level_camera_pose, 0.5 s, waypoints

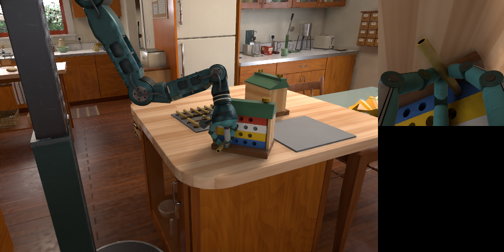R 117 420 886, 8 98 18, -10 -17 98, 10, tips 0 -11 150, 17 10 153, -8 5 150. Base. Camera 1377, -1 37 93, 100 3 0
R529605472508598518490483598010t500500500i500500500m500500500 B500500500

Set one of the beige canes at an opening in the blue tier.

R530605472509598518490483598000t500496500i492496496m499501499
